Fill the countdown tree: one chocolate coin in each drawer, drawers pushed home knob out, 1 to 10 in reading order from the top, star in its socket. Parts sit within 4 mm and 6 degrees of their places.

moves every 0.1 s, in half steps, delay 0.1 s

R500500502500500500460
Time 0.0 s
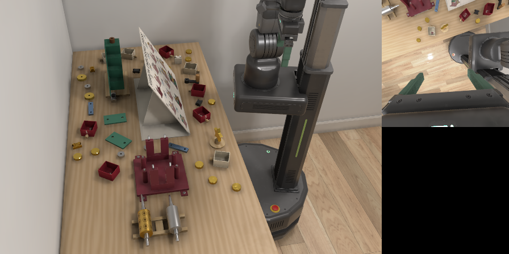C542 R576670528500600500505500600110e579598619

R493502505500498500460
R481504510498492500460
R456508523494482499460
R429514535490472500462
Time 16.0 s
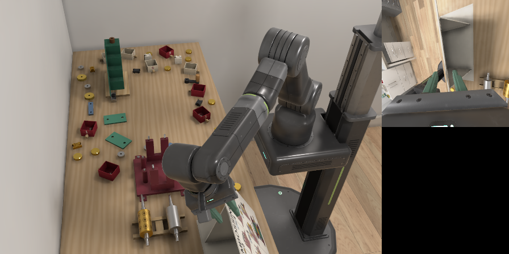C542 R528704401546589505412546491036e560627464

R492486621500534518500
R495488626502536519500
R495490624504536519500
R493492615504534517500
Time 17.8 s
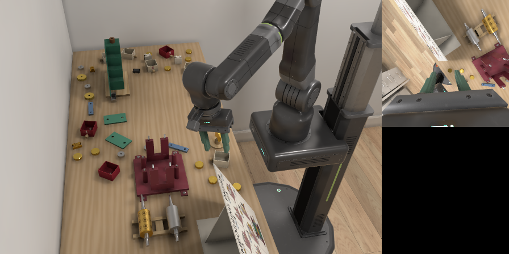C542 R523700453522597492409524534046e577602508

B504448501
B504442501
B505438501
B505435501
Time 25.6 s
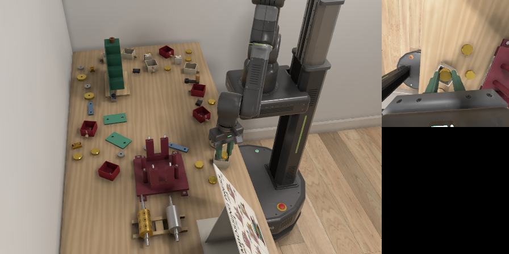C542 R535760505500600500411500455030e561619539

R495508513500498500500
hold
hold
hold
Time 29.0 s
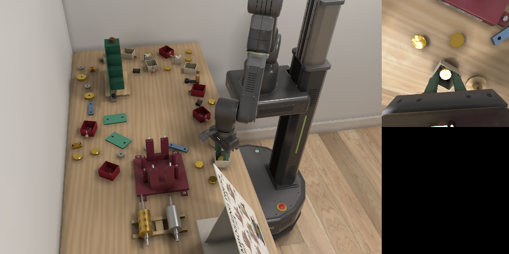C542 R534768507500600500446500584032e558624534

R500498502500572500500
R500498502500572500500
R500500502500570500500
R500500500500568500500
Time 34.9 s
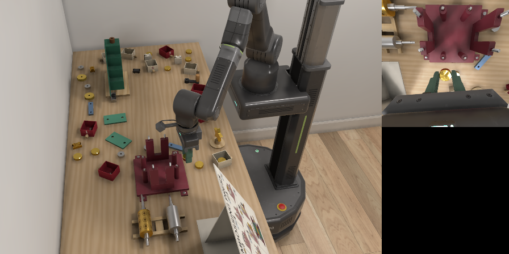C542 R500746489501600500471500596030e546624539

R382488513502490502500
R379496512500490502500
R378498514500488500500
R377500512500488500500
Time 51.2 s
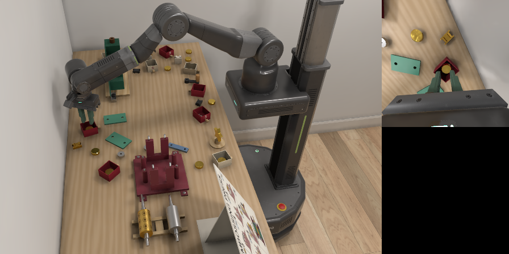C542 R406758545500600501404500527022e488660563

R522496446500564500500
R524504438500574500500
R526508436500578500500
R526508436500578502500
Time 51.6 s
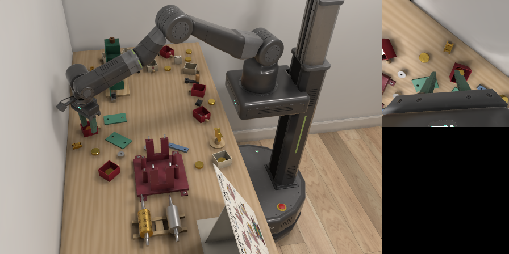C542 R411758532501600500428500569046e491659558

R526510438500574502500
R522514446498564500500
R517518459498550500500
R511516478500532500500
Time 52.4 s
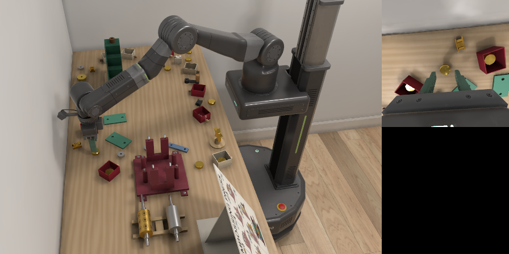C542 R417764517500600500482500598046e494664548

R502506502
R502516500
R500528500
R500532500
R502528502
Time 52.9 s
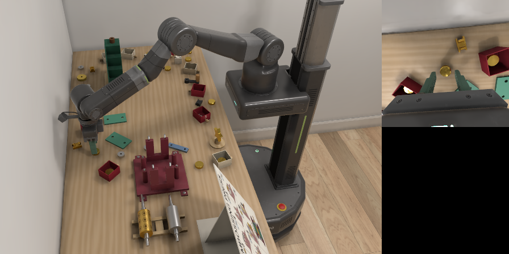C542 R417767517500600500481500598046e493666548

R502514502
R502506502
hold
hold
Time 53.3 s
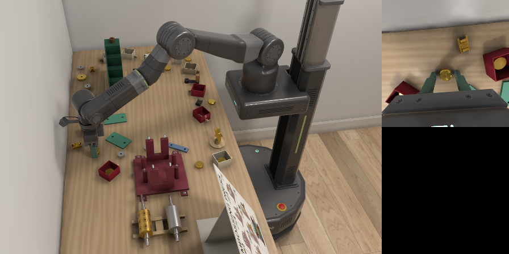C542 R416771517500600500481500598046e492668547

R502498502500500500482
hold
hold
hold
hold
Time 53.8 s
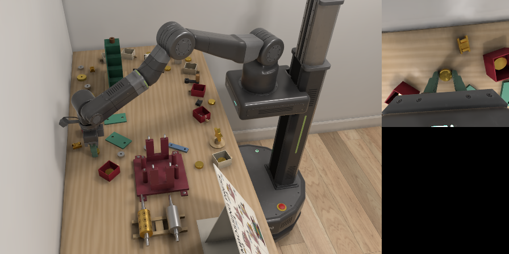C542 R416772517500600500481500598031e492669547

hold
hold
R502496502500500500497
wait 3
R502490502
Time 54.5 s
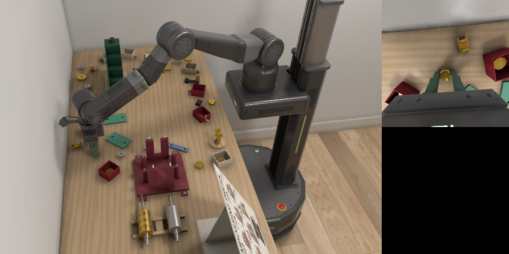C542 R416771517500600500481500598030e492668547

R500480508
R496466528
R491454551
R484448580
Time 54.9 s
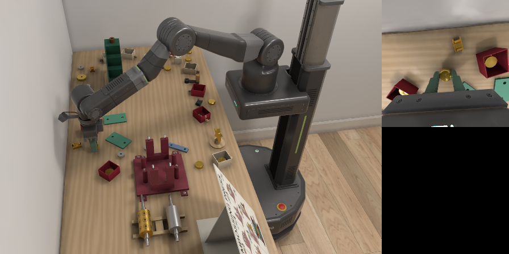C542 R416766521500600500481500598030e493666549

R479452604
R476454618
R476454620
R476454620
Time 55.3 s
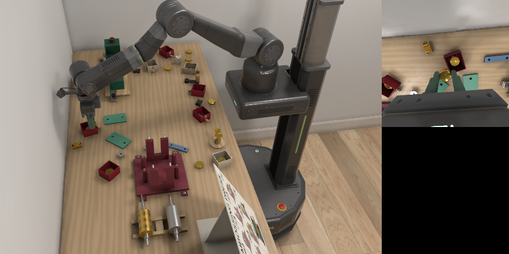C542 R411756543500600500481500598030e491656561

R476454620
R476454620
R476454620
R476456620
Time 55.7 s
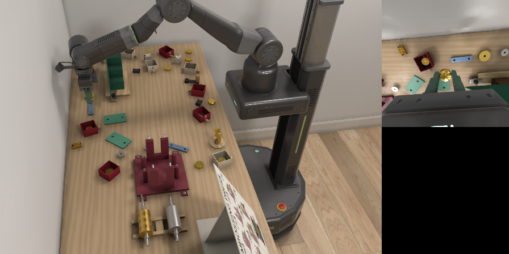C542 R405747569500600500481500598030e489650575

R476454620
R476454620
R476456620
R476456620
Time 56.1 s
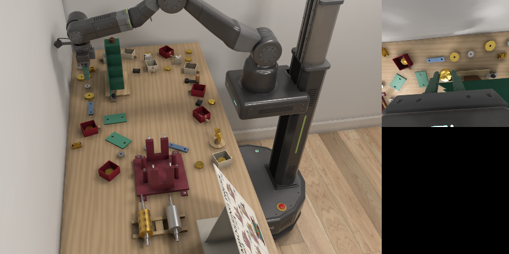C542 R399737595500600500481500598030e487648589

R476456618
R476456618
R478462616502504500500
R489482614502512500500
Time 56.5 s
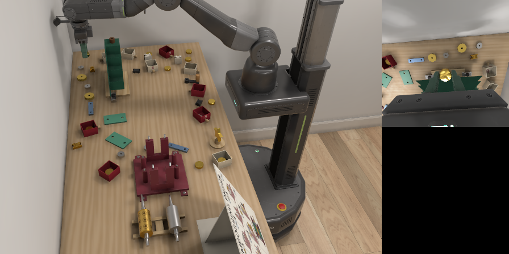C542 R393728621500600500482500598030e484652602

R501506609500520500500
R516536604500532502500
R527560600500542502500
R534570598500548500500
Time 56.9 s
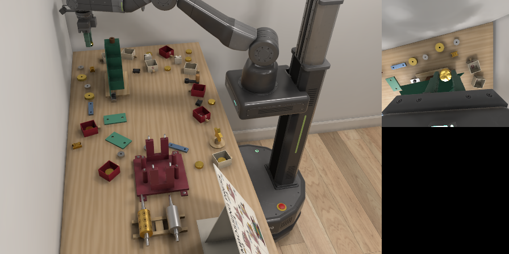C542 R394732645500600500501500600030e481658615

R534574596502550500500
R534576596502548500500
R533574591500546500500
R528568576500540500500
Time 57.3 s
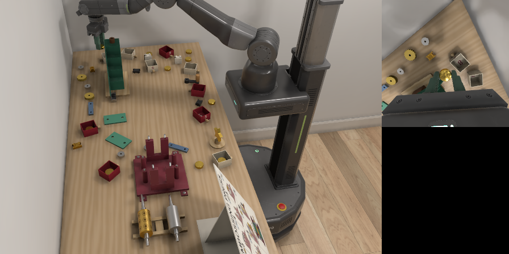C542 R401749666500600500536500593030e481662626

R522558556502530500500
R513540532502518502500
R507522514
hold
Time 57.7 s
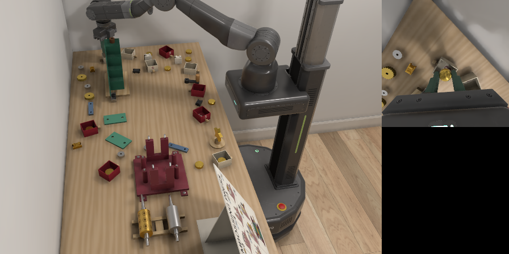C542 R404760677500600500554500584030e481668634

R502500498
hold
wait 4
R503498497
hold
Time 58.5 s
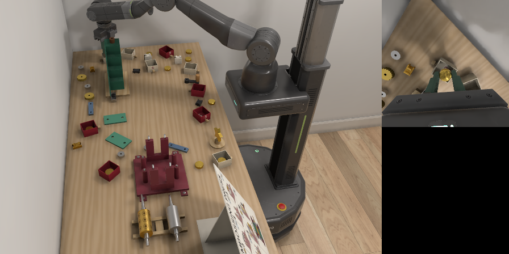C542 R405761677499600500554500584030e481669635

hold
hold
R501500496
R501502496
R501508496
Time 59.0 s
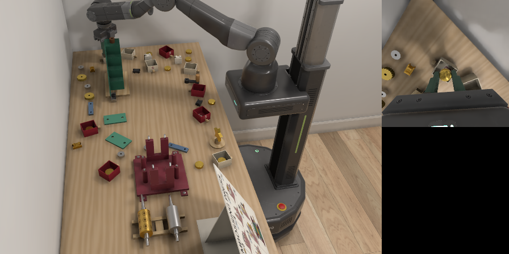C542 R405761676499600500554500584030e481669634

R501512496
R501514496
R501514496
R502518498
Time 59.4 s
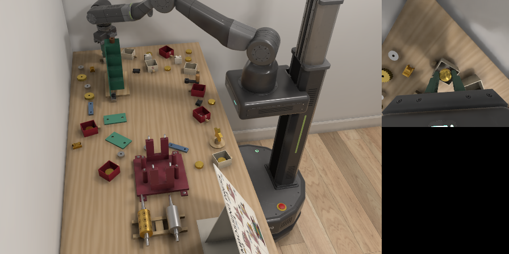C542 R404764676499600500554500584030e480670634

R504524499
R504526499500502498500
R500510498500500498505
R502500498500500500500
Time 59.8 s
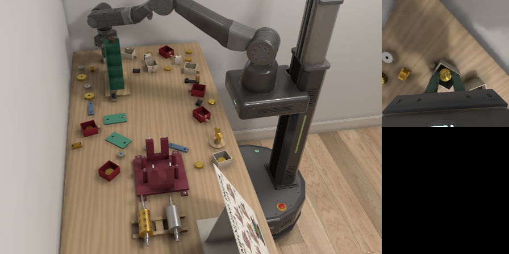C542 R404769676500600500554500584030e479673635

hold
hold
hold
hold
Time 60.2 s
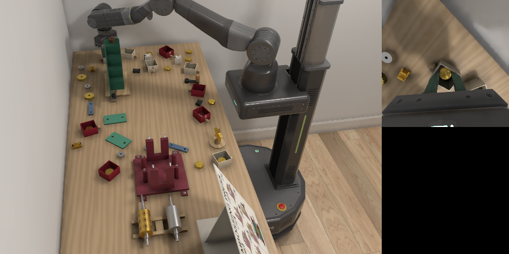C542 R404769676500600500554500584032e479674635

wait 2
R502496498500490500500
R502496498500478500500
R502494498500458500500
R502494498500438500500
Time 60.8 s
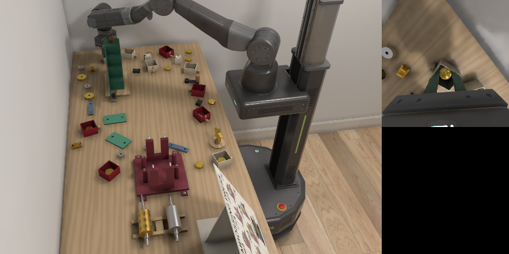C542 R404769676500600500544500590032e479674635

R502494498500428500500
R502496498500426500500
R502498498500424500500
R502498498500424500500
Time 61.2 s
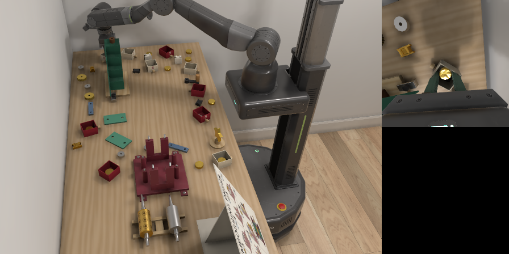C542 R404768676500600500491500600032e479673635

R502498498500424500500
R502498498500424502500
R502498498500426502500
R502496498502426500500
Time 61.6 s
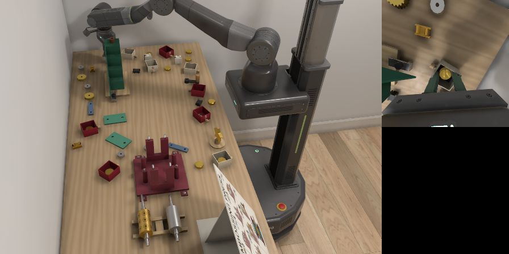C542 R405768676500600499439501579032e479673635

R500498498502424500500
R500498498500424500500
R502498498500424500500
R502496498500424500500
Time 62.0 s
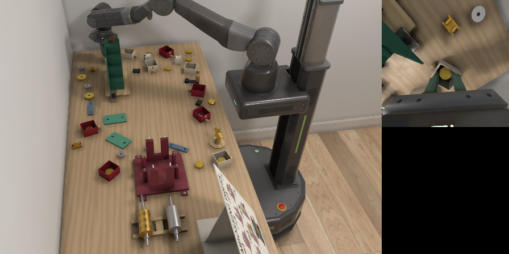C542 R404768676500600500406500533032e479673634

R502496498500424500500
R502498498500426500500
R502500498500428500500
R502502498500432500500
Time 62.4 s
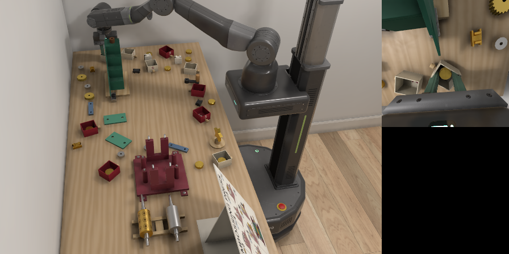C542 R404768676501600500403501478032e479673634

R502502498500448502500
R502500498500468502500
R502498500500486500500
hold
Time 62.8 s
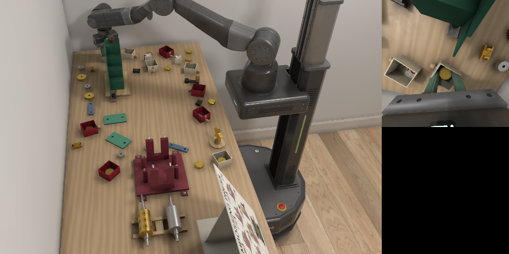C542 R404769676500600500415500447032e479673635

R502498498
hold
R502498498500500500490
hold
hold
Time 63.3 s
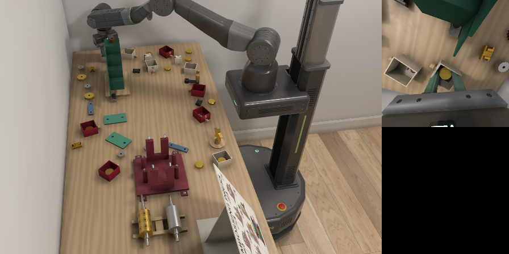C542 R404769676500600500416500446032e479674635

hold
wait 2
R502496498
R502490498
R502480498
